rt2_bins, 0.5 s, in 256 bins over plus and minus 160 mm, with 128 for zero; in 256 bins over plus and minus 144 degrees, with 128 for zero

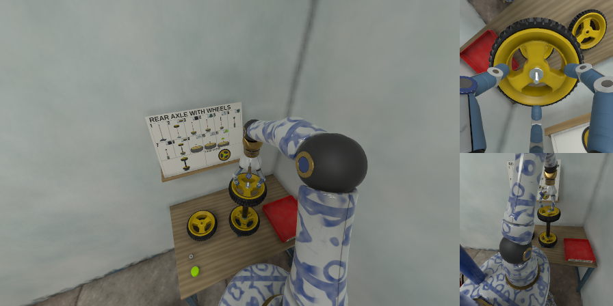R 511 71 1029, -1 0 -100, 64 77 0, 86, tips 0 -51 147, 44 26 146, -44 26 147. Base. Camera 26 151 1572, 78 0 -63, 0 -100 0

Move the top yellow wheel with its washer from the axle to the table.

0 128 128 112 128 128 129 145 128 139 128 118 123 128 137 123 129 128 128 128
